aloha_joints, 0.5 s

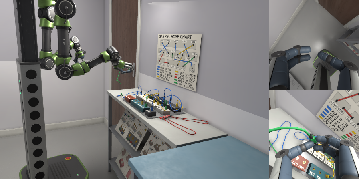R joints 9 -9 125 32 -86 32, 560 -228 1080, 89 -5 -45, 26 -76 60, 0, tips 0 -9 130, 12 12 132, -12 4 129. L joints 26 -14 140 27 -109 100, 358 341 1058, 11 33 -94, 48 -84 -24, 16, tips 0 17 130, 12 -16 131, -12 -16 130. Torso joints 744. Base. Camera -301 -1566 1334, 54 80 -24, 83 -55 3
[0.450, -0.247, 2.451, 0.474, -1.909, 1.749, 0.13, 0.000, 0.017, 0.130, 0.012, -0.016, 0.131, -0.012, -0.016, 0.130, 0.163, -0.159, 2.179, 0.553, -1.497, 0.554, 0.00, 0.000, -0.009, 0.130, 0.012, 0.012, 0.132, -0.012, 0.004, 0.129, 0.744, 0.000, 0.000, 0.000]

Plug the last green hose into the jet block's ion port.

[0.449, -0.247, 2.451, 0.474, -1.909, 1.750, 0.13, 0.000, 0.018, 0.130, 0.012, -0.016, 0.131, -0.012, -0.015, 0.131, 0.381, -0.222, 2.137, 0.839, -1.348, 0.834, 0.00, 0.000, -0.007, 0.129, 0.012, 0.002, 0.126, -0.012, 0.004, 0.129, 0.744, 0.000, 0.000, 0.000]
